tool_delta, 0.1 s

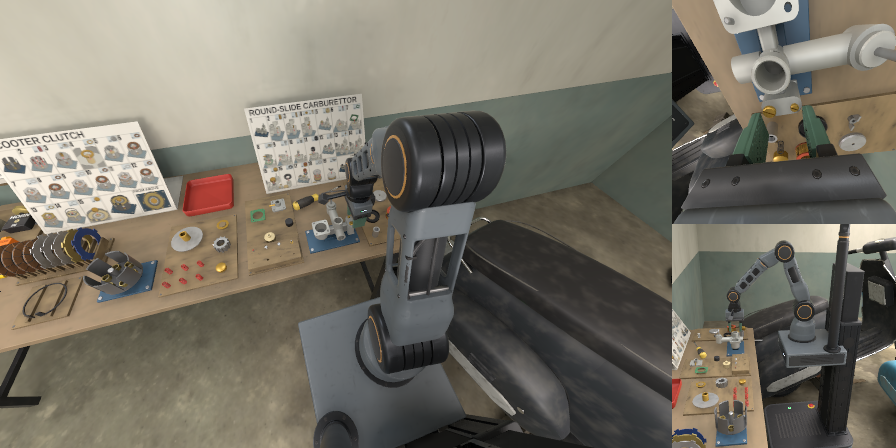R 63 573 450, 0 100 0, -27 0 96, 44. Base. Head -17 54. Camera 650, 0 80 59, 100 0 0

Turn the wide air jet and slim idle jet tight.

R500503503 B500500500
